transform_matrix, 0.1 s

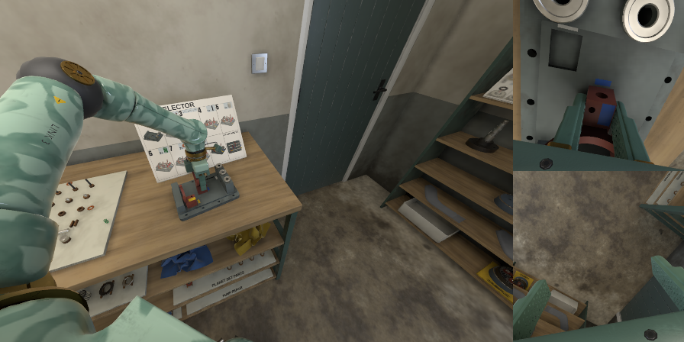R 516 -368 481, 0 0 -100, 0 100 0, 110. L 489 393 50, -14 -2 -99, -63 -77 10, 28. Base. Camera 135 30 527, 70 27 -66, 36 -93 0
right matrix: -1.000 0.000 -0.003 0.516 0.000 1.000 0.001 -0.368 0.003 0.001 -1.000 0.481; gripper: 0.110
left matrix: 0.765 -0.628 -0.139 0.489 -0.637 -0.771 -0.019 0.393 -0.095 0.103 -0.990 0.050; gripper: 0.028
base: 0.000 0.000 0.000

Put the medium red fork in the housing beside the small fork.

left matrix: 0.770 -0.634 -0.072 0.488 -0.635 -0.772 -0.002 0.394 -0.054 0.047 -0.997 0.047; gripper: 0.018
